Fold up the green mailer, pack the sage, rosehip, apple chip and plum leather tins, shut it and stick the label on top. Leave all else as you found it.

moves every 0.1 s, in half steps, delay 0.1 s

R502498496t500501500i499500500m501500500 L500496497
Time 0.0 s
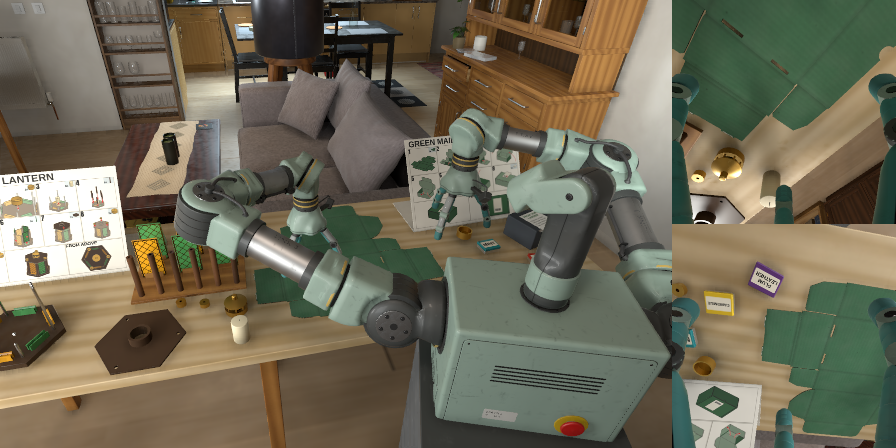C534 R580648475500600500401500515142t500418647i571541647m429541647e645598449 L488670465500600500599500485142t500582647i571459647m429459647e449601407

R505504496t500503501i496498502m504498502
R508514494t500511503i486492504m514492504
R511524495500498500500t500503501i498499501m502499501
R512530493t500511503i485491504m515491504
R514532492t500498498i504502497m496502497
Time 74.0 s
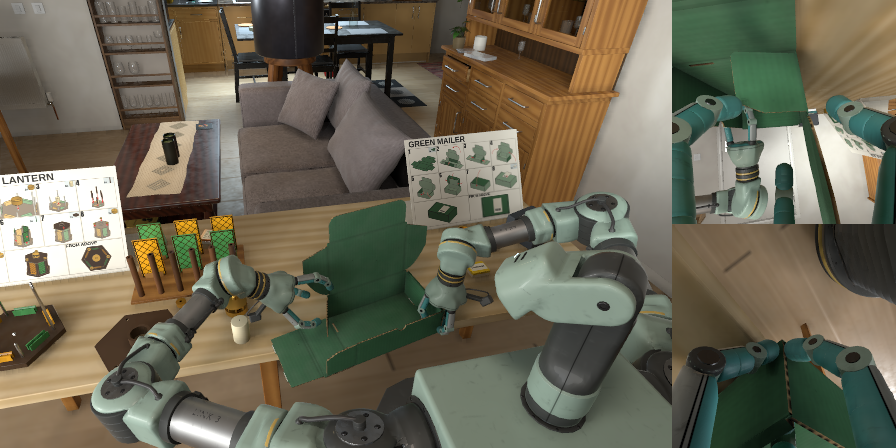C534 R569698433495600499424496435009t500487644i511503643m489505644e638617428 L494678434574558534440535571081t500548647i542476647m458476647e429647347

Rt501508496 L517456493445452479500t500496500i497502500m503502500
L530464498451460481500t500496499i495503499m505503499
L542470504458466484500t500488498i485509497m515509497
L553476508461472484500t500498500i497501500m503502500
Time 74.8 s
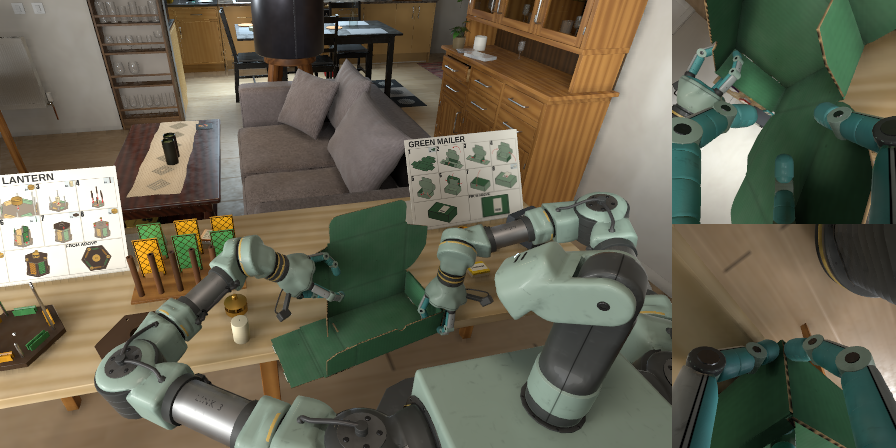C534 R569698433496600499424496435008t500487644i511503643m489505644e638617428 L505667434571562533432573509052t500536645i528483645m471483645e431641353

Rt501508496i493495496m504494497 L565486514465474486500t500496501i499501501m501501501
L563488516469478488500t500494498i492505498m508504498
L563492516476482491500t500497500i497502500m503502500
L562496517t500494498i494504498m506504498
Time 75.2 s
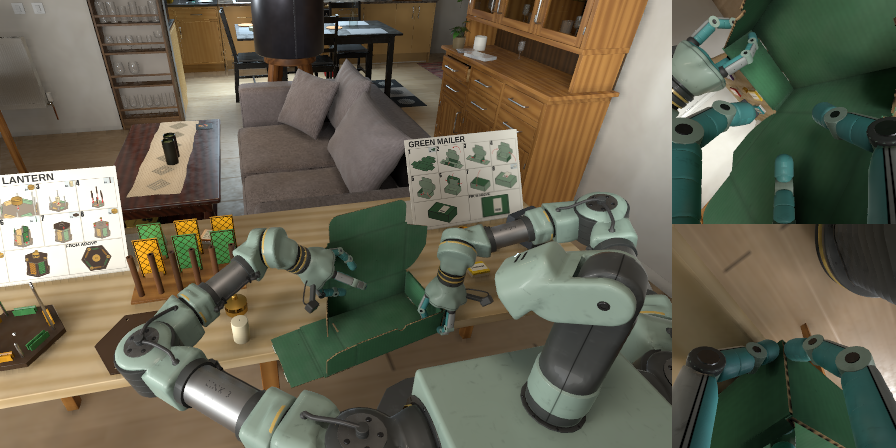C534 R569698433495600499424496435008t500487644i511503643m489505644e638617428 L516665437571563531439577483052t500534647i529483646m471483646e435640361

L559500519493494498500t500487497i487508495m514508495
L557504520t500499500i500500501m500500501
L558506522t500494499i491505498m508505498
L558508522t500502502i503498503m497498503
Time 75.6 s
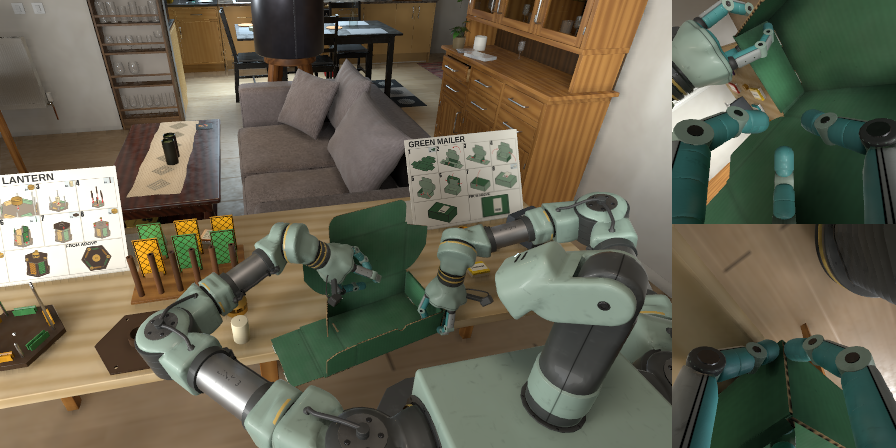C534 R569698433495600499424496435008t500487644i511503643m489505644e638617428 L527666441572563530442578475034t500526645i521488645m479488645e441640371

L558506522t500496500i495503499m505503499e534498542
L558506522t500487496i485509493m516509493
L558506522t500497501i498501501m502501501
Rt501509496m504493496 L558508522i504497503m496497503
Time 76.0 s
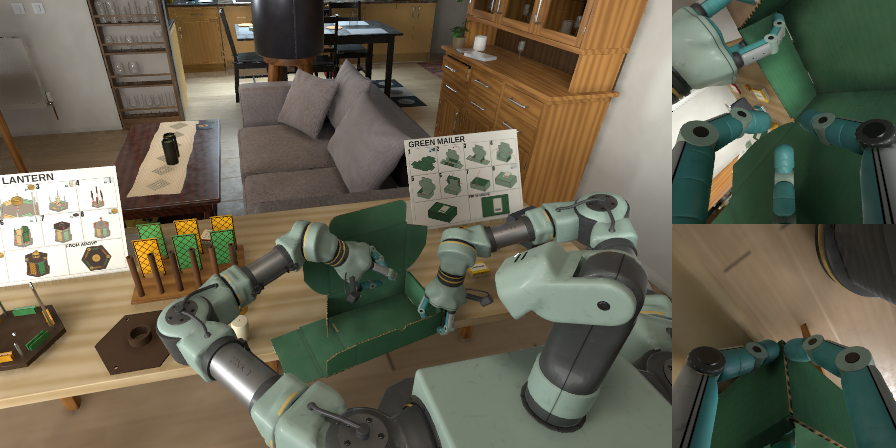C534 R569698433495600499424496435008t500487644i511503643m489505644e638617428 L537667445572563530442578475013t500518643i512493642m488493642e447640378

L557508523t500499501i499500501m501501501
L557508523t500499501i501499502m499499502
L557506520t500495498i494504498m506504498
L557508520t500486494i484510491m516509491
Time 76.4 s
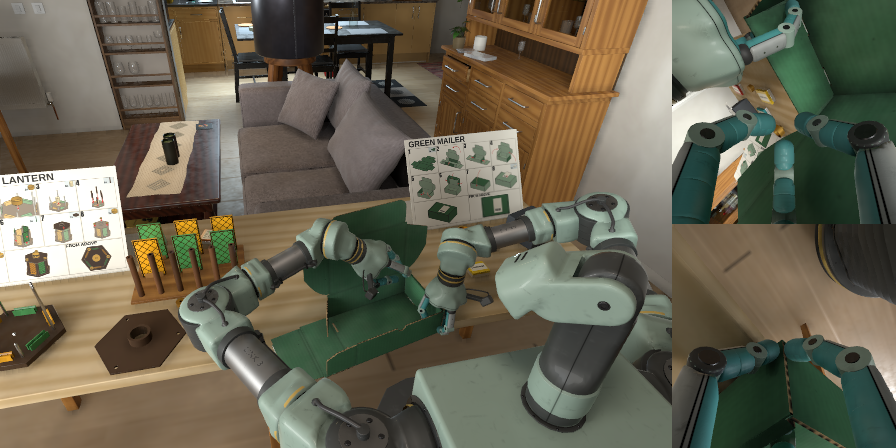C534 R569698433495600499424496435008t500487644i511503643m489505644e638617428 L545669449572563530442578475017t500518646i514492645m486492645e452640383

L557508520t500497501i498501501m502501501
L555510521
L553510521t500502504i503497505m497498505
L548512522t500497501i500500502m500500502
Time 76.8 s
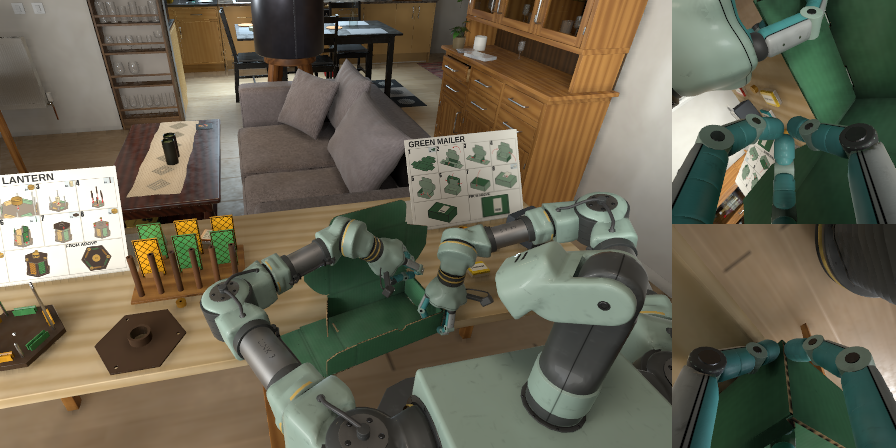C534 R569698433495600499424496435008t500487644i511503643m489505644e638617428 L555671453572563530442578475007t500513646i510495645m490495645e460641389

L543512521t500493497i492505496m508505496
L538514522t500497500i497502500m503502500
L534514520t500496501i497502501m503502501
L524510512m502501501
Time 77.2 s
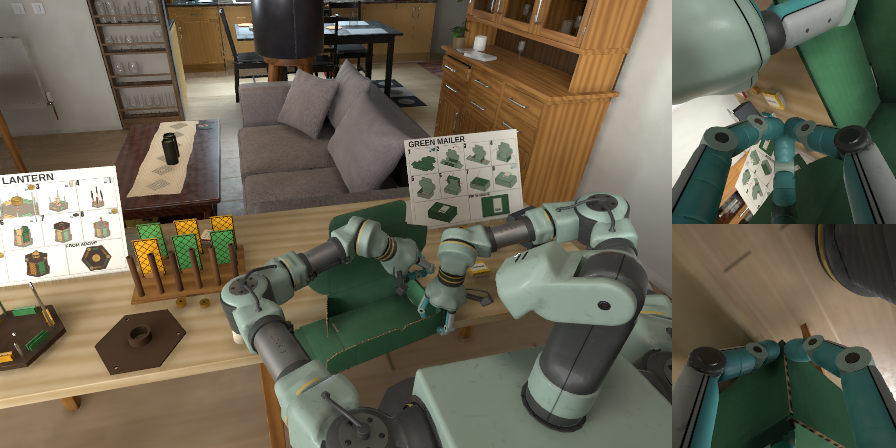C534 R569698433495600499424496435008t500487644i511503643m488505644e638617428 L563673457571563530442578475001t500509645i507496645m493496645e467643394

Ri494495497m504492497 Lt500495500i496502500m504502500
Lt500495498i494503497m506503497
L500498497t500495497i493504496m507504496
Lt500495497m507504496
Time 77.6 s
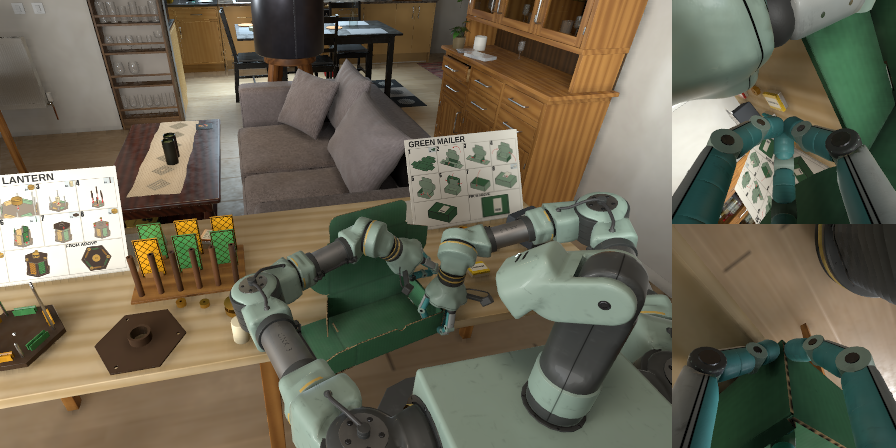C534 R569698433495600499424496435008t500487644i511503644m488505644e638617428 L566675458572563530442578475000t500507648i507496648m493496648e470644395

hold
hold
L500496497
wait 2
L489510498500488500500
L480524500500476500500
L479538498500476500500i494504497
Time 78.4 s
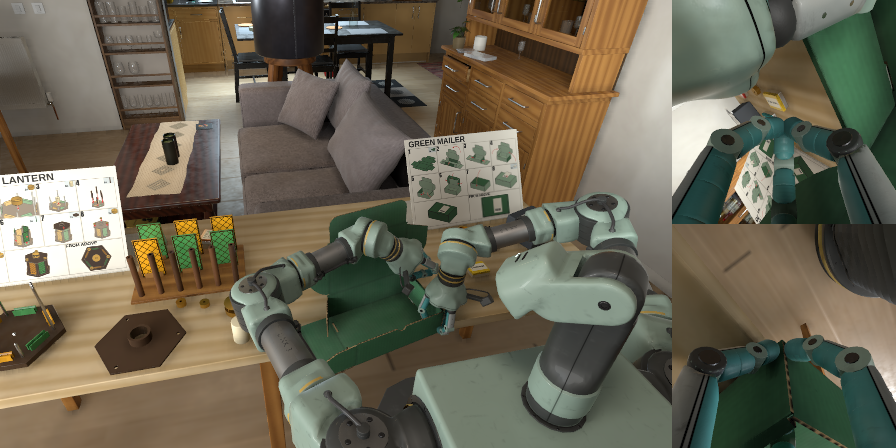C534 R569698433495600499424496435008t500487644i511503644m488505644e638617428 L565675459571563531442578474000t500507647i506496647m494496647e470644395

L486544498502484499500m506503497
L493546498
Ri495496497m504491496 L498548497
L500544497
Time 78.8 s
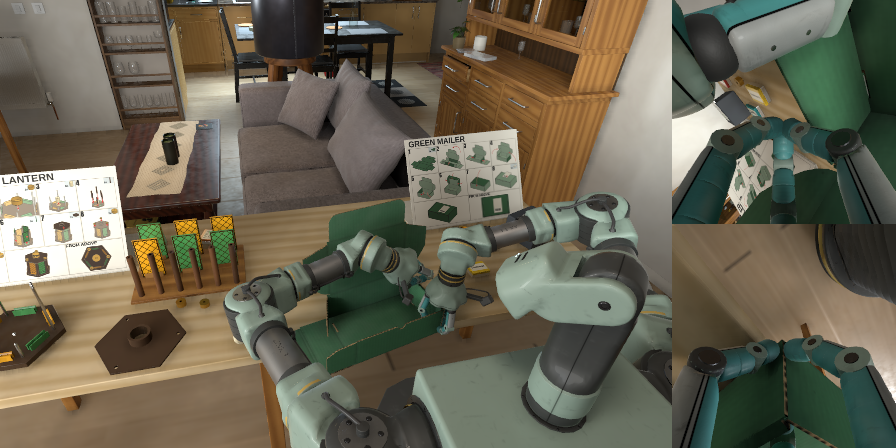C534 R569698433495600499424496435008t500487644i510503643m488505645e638617428 L562681459568562539446578469000t500504646i506495648m494495648e467647393

L502540499t500501500i495506496
hold
Lt500506503m506508496
Lt500507503
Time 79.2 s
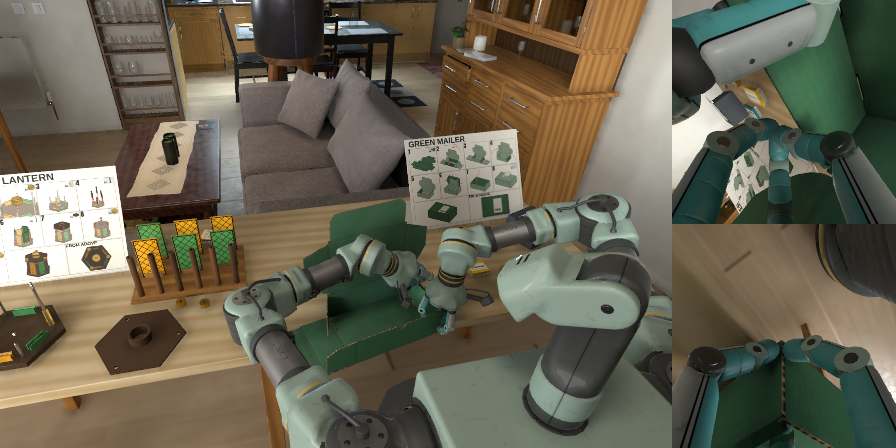C534 R569698433495600499424496435008t500487645i510502643m488504645e638617428 L562682459567562540446578469002t500497642i507490648m493490649e467649393

Lt500508503
hold
Li495508496
Lm505508496
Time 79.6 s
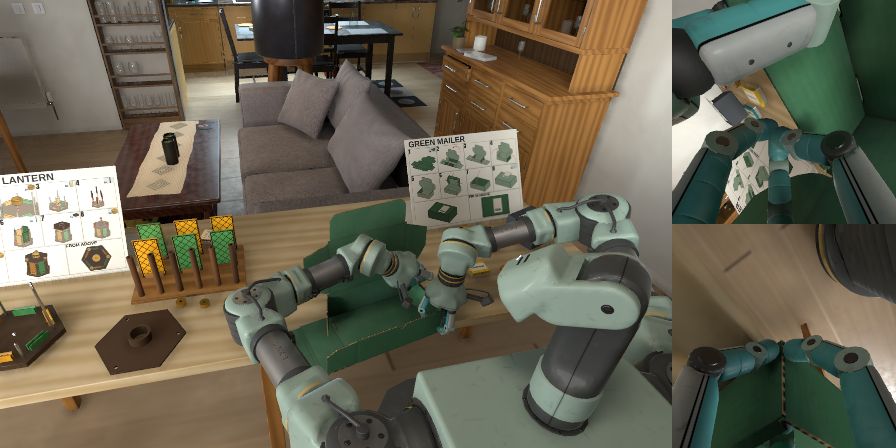C534 R569698433495600499424496435008t500487645i510502643m488504645e638617428 L562682459567562540446578469002t500496641i507490648m493490649e467649393

L502532499
Ri497497498m506492495 L503536500
L503540500t500509504i495508497
L503542500497502500500
Lm505508497
